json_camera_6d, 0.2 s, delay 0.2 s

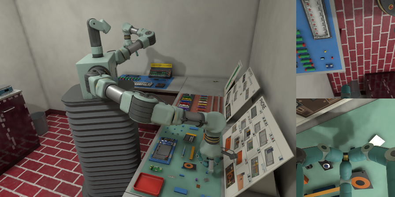R 267 305 798, 6 91 42, -95 18 -25, 10, tips 0 -13 133, 11 6 133, -11 7 133. L -170 -384 1646, 6 91 42, 4 41 -91, 142, tips 0 82 147, 71 -41 147, -71 -41 147. Base. Camera 1450, -6 -91 -42
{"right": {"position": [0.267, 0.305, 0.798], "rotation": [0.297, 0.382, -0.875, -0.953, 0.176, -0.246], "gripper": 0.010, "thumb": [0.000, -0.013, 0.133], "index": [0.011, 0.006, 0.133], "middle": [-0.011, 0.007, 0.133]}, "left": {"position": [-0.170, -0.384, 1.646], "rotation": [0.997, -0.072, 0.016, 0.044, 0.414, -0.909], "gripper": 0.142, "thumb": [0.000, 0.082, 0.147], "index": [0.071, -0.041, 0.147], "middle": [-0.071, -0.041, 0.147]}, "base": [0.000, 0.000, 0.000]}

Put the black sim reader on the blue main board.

{"right": {"position": [0.205, 0.265, 0.850], "rotation": [-0.071, 0.419, -0.905, -0.996, 0.026, 0.090], "gripper": 0.000, "thumb": [0.000, -0.011, 0.132], "index": [0.010, 0.005, 0.132], "middle": [-0.010, 0.006, 0.131]}, "left": {"position": [-0.170, -0.384, 1.646], "rotation": [0.997, -0.073, 0.016, 0.044, 0.414, -0.909], "gripper": 0.142, "thumb": [0.000, 0.082, 0.147], "index": [0.071, -0.041, 0.147], "middle": [-0.071, -0.041, 0.147]}, "base": [0.000, 0.000, 0.000]}
